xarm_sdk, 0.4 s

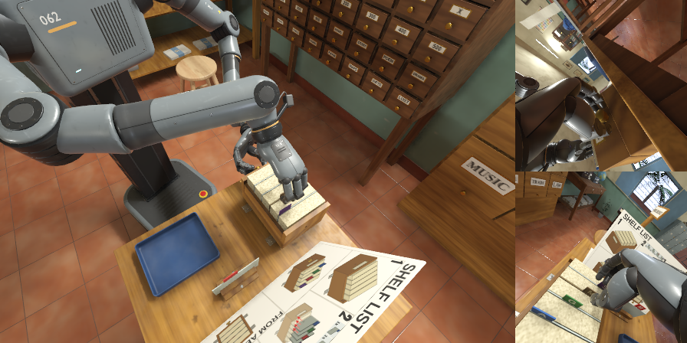R 662 71 171, 8 -2 -100, 96 -27 8, 28, tips 17 24 124, 25 69 125, 6 69 124, -15 70 121. L 526 126 55, 96 -27 0, 27 96 0, 31, tips 16 -23 124, 26 -70 125, 6 -70 124, -15 -70 121. Camera 792 -212 661, -35 45 -82, 77 64 2
right.set_servo_cartesian([662.0, 71.1, 171.2, 175.3, 0.1, 74.4])
right.set_gripper_position(250)
right.move_thumb(17.1, 24.3, 123.8)
right.move_index(25.5, 68.7, 124.8)
right.move_middle(5.6, 69.4, 124.2)
right.move_ring(-14.6, 69.7, 121.2)
left.set_servo_cartesian([526.4, 125.8, 54.8, 135.1, 89.6, 119.6])
left.set_gripper_position(274)
left.move_thumb(16.3, -22.9, 123.6)
left.move_index(25.7, -70.3, 124.5)
left.move_middle(5.6, -70.3, 124.3)
left.move_ring(-14.7, -70.2, 120.6)

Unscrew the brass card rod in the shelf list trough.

right.set_servo_cartesian([661.8, 71.2, 171.5, 175.3, 0.1, 74.5])
right.move_thumb(16.4, 24.7, 123.0)
right.move_index(25.3, 68.9, 124.9)
right.move_middle(5.6, 69.5, 124.2)
right.move_ring(-14.9, 69.6, 121.2)
left.set_servo_cartesian([526.1, 125.5, 57.7, 90.7, 34.3, 74.1])
left.move_thumb(16.4, -22.1, 123.6)
left.move_index(25.8, -71.0, 124.5)
left.move_ring(-14.9, -69.6, 120.5)
